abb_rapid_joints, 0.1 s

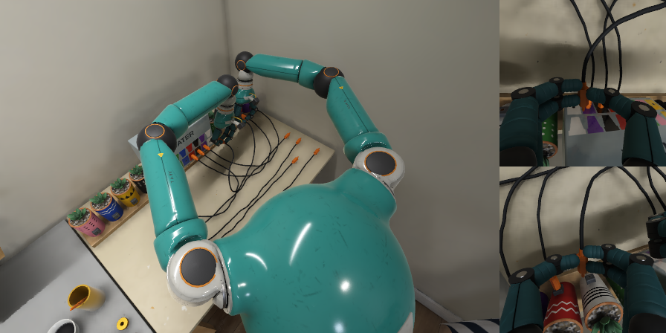R joints 117 49 -83 62 113 -90 -62, 602 -138 102, -18 15 -97, -15 97 18, 5, tips 0 -13 129, 12 8 131, -12 11 131. L joints 124 27 -85 67 99 -97 3, 543 -11 100, -4 20 -98, -44 88 20, 5, tips 0 13 130, 12 -9 131, -12 -10 131. Torso joints 381. Base. Camera -55 188 786, 52 -27 -81, -48 -87 -2
T_ROB_R: MoveAbsJ [116.5,49.2,-83.2,62.4,112.8,-90.2,-61.7], vmax, fine, tool0;
T_ROB_R: g_MoveTo 5.0;
T_ROB_R: Set_thumb [0.0,-12.6,129.4];
T_ROB_R: Set_index [11.5,8.2,131.2];
T_ROB_R: Set_middle [-11.5,10.8,131.0];
T_ROB_L: MoveAbsJ [124.1,26.8,-84.7,67.4,98.7,-96.7,2.6], vmax, fine, tool0;
T_ROB_L: g_MoveTo 5.3;
T_ROB_L: Set_thumb [0.0,12.9,129.7];
T_ROB_L: Set_index [11.5,-8.7,131.0];
T_ROB_L: Set_middle [-11.5,-10.3,131.2];
Set_torso [380.6];
Set_base [0.0,0.0,0.0];

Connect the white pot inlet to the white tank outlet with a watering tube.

T_ROB_R: MoveAbsJ [116.2,50.0,-83.0,64.2,112.5,-89.2,-61.4], vmax, fine, tool0;
T_ROB_R: g_MoveTo 0.0;
T_ROB_R: Set_thumb [0.0,3.4,118.4];
T_ROB_R: Set_index [11.5,-5.6,122.2];
T_ROB_R: Set_middle [-11.5,-4.1,122.0];
T_ROB_L: MoveAbsJ [123.8,26.7,-84.8,67.5,98.5,-96.5,2.8], vmax, fine, tool0;
T_ROB_L: g_MoveTo 0.0;
T_ROB_L: Set_thumb [0.0,-3.1,118.7];
T_ROB_L: Set_index [11.5,5.2,122.1];
T_ROB_L: Set_middle [-11.5,3.7,122.2];
Set_base [0.1,0.1,0.0];
